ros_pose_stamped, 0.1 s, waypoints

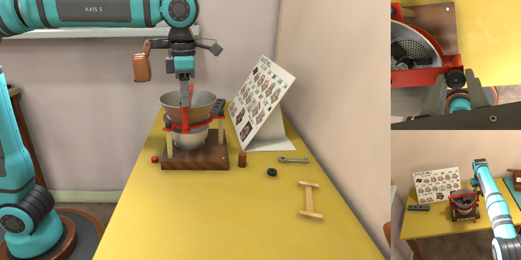R 352 -496 223, 0 0 -100, -77 -64 0, 29. Base. Camera -187 -900 455, 74 51 -43, 56 -83 -2
pose: {position: {x: 0.3521, y: -0.4965, z: 0.2233}, orientation: {x: -0.906, y: 0.424, z: -0.001, w: 0.001}}
gripper: {position: 0.0285}
base: {forward: 0.0000, left: 0.0000, turn_left: 0.000}

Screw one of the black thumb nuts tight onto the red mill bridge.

pose: {position: {x: 0.3510, y: -0.4966, z: 0.2240}, orientation: {x: -0.907, y: 0.421, z: 0.000, w: 0.001}}
gripper: {position: 0.0352}
base: {forward: -0.0005, left: -0.0003, turn_left: 0.000}
